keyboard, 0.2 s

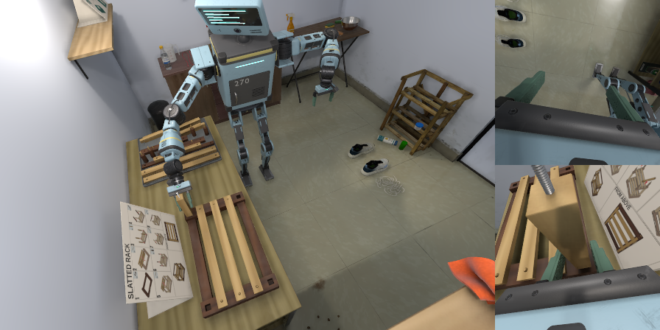R -398 977 556, 27 58 -77, -94 0 -33, 45. L 406 947 1278, 0 100 0, -95 0 -31, 110. Base. Camera 1084, -7 77 63, 100 9 0

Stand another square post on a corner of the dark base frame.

R> r3 w3
